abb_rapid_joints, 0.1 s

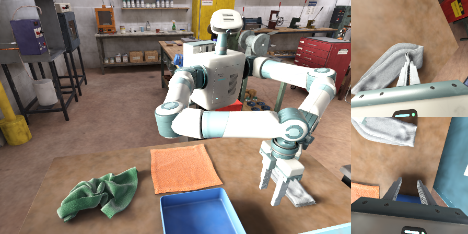R joints 91 44 -81 86 -90 99 -28, 674 -311 964, 0 1 -100, 94 -34 -1, 55. L joints 96 -3 -101 73 106 -101 -71, 568 -50 908, -21 30 -93, -52 77 37, 5. Torso joints 643. Base. Camera 913 -808 1499, -75 45 -49, 52 86 0
T_ROB_R: MoveAbsJ [90.9,43.6,-80.8,86.0,-89.8,99.5,-27.6], vmax, fine, tool0;
T_ROB_R: g_MoveTo 54.9;
T_ROB_L: MoveAbsJ [96.4,-2.9,-101.3,72.7,106.4,-101.0,-71.4], vmax, fine, tool0;
T_ROB_L: g_MoveTo 5.1;
Set_torso [642.9];
Set_base [0.0,0.0,0.0];

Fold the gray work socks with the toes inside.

T_ROB_R: MoveAbsJ [90.9,43.6,-80.8,86.1,-89.8,99.4,-27.5], vmax, fine, tool0;
T_ROB_L: MoveAbsJ [95.9,-3.6,-101.9,71.5,106.3,-101.1,-71.4], vmax, fine, tool0;
T_ROB_L: g_MoveTo 4.7;
